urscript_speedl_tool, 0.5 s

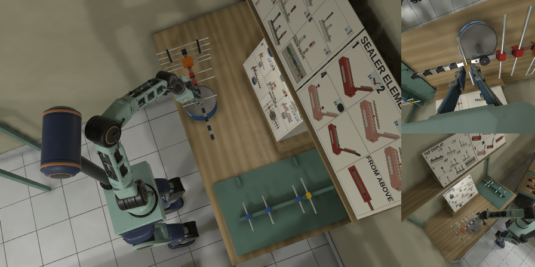R -189 1574 687, 33 94 10, -29 0 96, 17. Base. Camera 1782, -11 94 31, 99 11 0

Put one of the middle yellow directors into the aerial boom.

speedl(in_tool([0.015, 0.001, 0.041, 0.00, 0.00, 0.00]), a=5)
rq_move(255)
set_base([0.000, 0.000, 0.000])
